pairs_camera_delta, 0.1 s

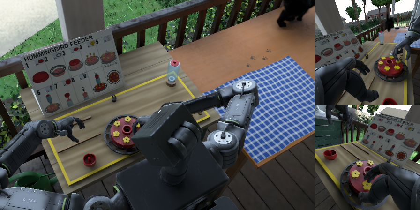R -77 127 1380, -30 80 52, -75 -53 40, 33, tips 12 17 104, 20 62 106, 5 62 106, -8 34 52, -18 33 48. L -307 111 1260, 42 59 69, -15 79 -59, 50, tips 13 -8 104, 20 -71 105, 5 -70 105, -8 -34 55, -18 -33 50. Base. Camera 1281, 8 -58 -81

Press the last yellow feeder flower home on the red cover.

R: position x=+2 y=+11 z=+3 rotation rx=-1.2 ry=+0.4 rz=-1.2 grip=+1 thumb thumb_x=+0 thumb_y=+0 thumb_z=+0 index index_x=+0 index_y=+0 index_z=+0 middle middle_x=+0 middle_y=+1 middle_z=+0 ring ring_x=+0 ring_y=+0 ring_z=+1 little little_x=+0 little_y=+0 little_z=+1 | L: position x=+0 y=+0 z=+0 grip=-1 thumb thumb_x=+0 thumb_y=+0 thumb_z=+0 index index_x=+1 index_y=+0 index_z=-1 middle middle_x=+0 middle_y=+0 middle_z=+0 ring ring_x=+0 ring_y=+0 ring_z=+0 little little_x=+0 little_y=+0 little_z=+0 | base forward=+0 left=+0 turn_left=+0.0
